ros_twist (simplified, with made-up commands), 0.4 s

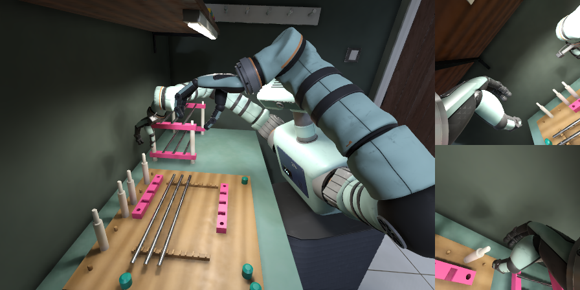R 689 -169 181, -1 0 -100, 82 -57 -1, 40, tips 13 13 105, 18 66 106, 3 66 106. L 537 171 385, 41 -8 -91, -89 16 -42, 43, tips 9 -11 104, 18 -67 106, 4 -67 105. Base. Camera 576 566 512, -20 -88 -42, -98 20 4

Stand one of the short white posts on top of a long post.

right_twist: {linear: {x: 0.023, y: 0.033, z: -0.023}, angular: {x: 0.00, y: 0.00, z: 0.00}}
right_gripper: {position: 0.040}
right_thumb: {thumb_x: 0.000, thumb_y: 0.000, thumb_z: 0.000}
right_index: {index_x: 0.000, index_y: 0.000, index_z: 0.000}
right_middle: {middle_x: 0.000, middle_y: 0.000, middle_z: 0.000}
left_twist: {linear: {x: 0.000, y: 0.000, z: 0.000}, angular: {x: 0.00, y: 0.00, z: 0.00}}
left_gripper: {position: 0.043}
left_thumb: {thumb_x: 0.000, thumb_y: 0.000, thumb_z: 0.000}
left_index: {index_x: 0.000, index_y: 0.000, index_z: 0.000}
left_middle: {middle_x: 0.000, middle_y: 0.000, middle_z: 0.000}
cmd_vel: {linear: {x: 0.000, y: 0.000}, angular: {z: 0.000}}
